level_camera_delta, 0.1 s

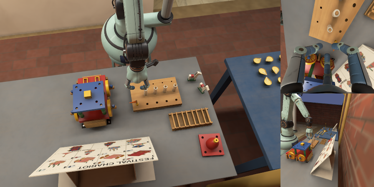R -19 824 470, -1 100 1, 0 1 -100, 29, tips 0 -23 146, 20 11 146, -19 11 146. Base. Camera 968, -1 89 46, 100 1 0

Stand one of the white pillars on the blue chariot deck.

R533522512500502499501t500500500i501500500m499500500
